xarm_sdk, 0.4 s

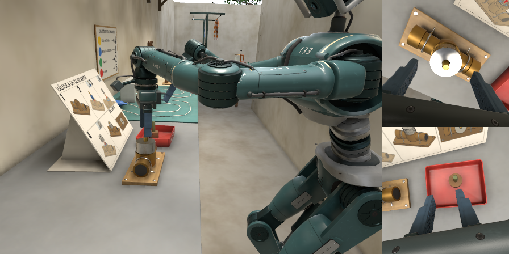R 554 -141 978, 48 9 -87, 18 -98 -1, 33. L 565 112 935, 1 1 -100, 40 -91 0, 84. Base. Camera 332 897 1203, 11 -95 -31, -99 -13 3
right.set_servo_cartesian([554.4, -141.1, 977.8, -179.6, -29.2, 9.9])
right.set_gripper_position(255)
left.set_servo_cartesian([565.2, 111.6, 935.3, -180.0, -0.9, 23.9])
left.set_gripper_position(647)
base.move(0.0, 0.0, 0.0)

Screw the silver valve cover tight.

right.set_servo_cartesian([554.3, -140.9, 977.9, -179.6, -29.2, 9.9])
left.set_servo_cartesian([519.5, 168.8, 953.3, -187.0, -14.7, 24.9])
